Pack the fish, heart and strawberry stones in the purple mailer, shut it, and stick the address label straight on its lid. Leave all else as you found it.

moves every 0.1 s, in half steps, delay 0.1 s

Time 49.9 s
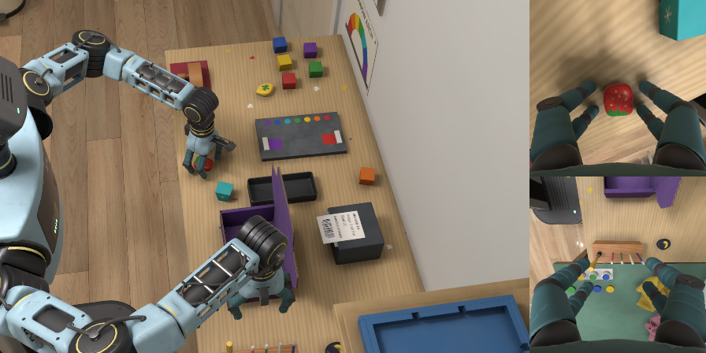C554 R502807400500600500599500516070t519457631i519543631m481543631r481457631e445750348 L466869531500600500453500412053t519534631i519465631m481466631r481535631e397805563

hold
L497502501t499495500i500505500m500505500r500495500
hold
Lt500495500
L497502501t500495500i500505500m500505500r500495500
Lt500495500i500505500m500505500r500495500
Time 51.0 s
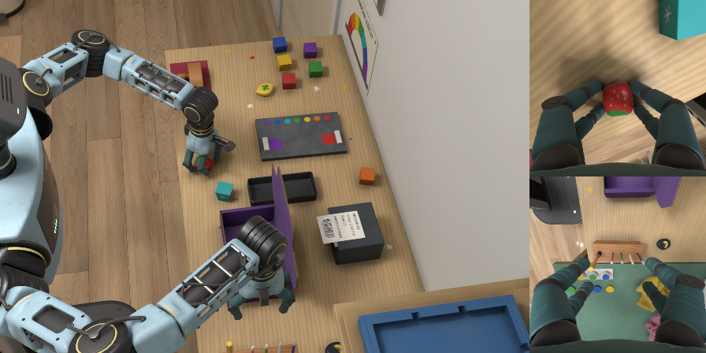C554 R502807400500600500599500516070t519457631i519543631m481543631r481457631e445750348 L466869531500600500453500412034t519522631i519472631m481476631r481531631e397805563

Li500506500r500495500
Lr500494500
Li500506500
L497500501i500506500r500494500
L500480500i500506499
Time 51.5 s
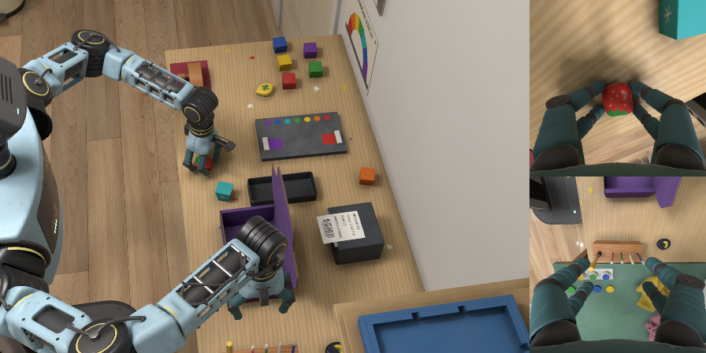C554 R502807400500600500599500516070t519457631i519543631m481543631r481457631e445750348 L466869531500600500453500412031t519524631i519476631m481474631r481528632e397805563

L500454500t500499500i500502499m500501500r500498499
L501418498t500496499i500507498m500507499r500493498
L500396493500502500500t500493498i500512496m500512497r500488496
L511400464500512500500t500492498i500514496m500513497r500485496
L526418433502524501500
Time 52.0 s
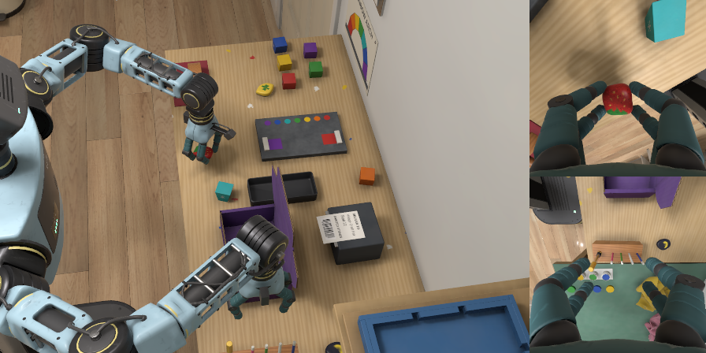C554 R502807400500600500599500516070t519457631i519543631m481543631r481457631e445750348 L467855530500600500453500412026t519521630i519479631m481477631r481526631e397802564

L540440404502534501500i500513496m500511497
L544456390500538500500
L546470383500538500500
L545476381500536500500e590502429
L543480380500534500500
